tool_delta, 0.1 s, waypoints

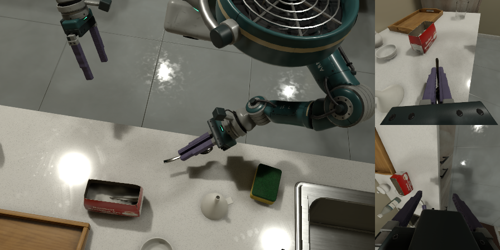R -185 770 621, 26 89 -38, 26 31 91, 80. L 51 885 432, -78 57 -27, -33 0 95, 6. Camera 1854, 6 86 51, 100 -7 0

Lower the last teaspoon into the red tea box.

R500500500500500500500 L516499507490501507494
